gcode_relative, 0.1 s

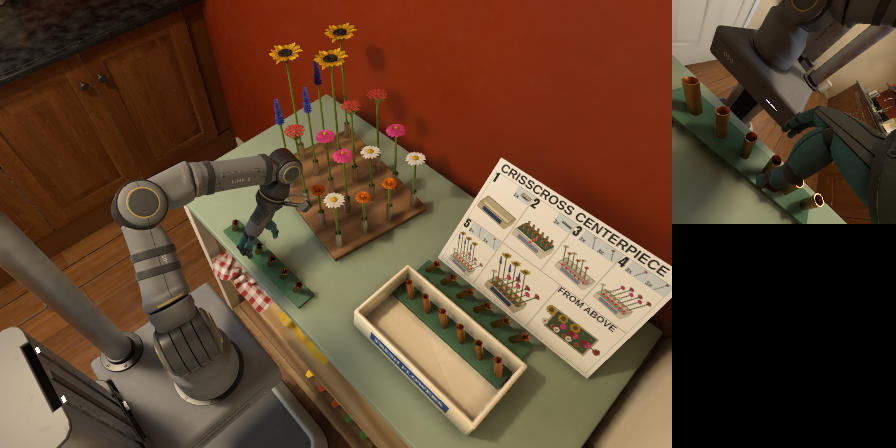R 321 155 84, 0 0 -100, -100 -3 0, 67, tips 13 -1 104, 17 79 105, 3 79 105. Base. Camera 55 -422 1017, 38 44 -81, 75 -67 -1

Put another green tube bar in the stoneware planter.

G91 G1 X0.2 Y0.2 Z-14.4 A0.0 B0.0 C0.0 S67.7
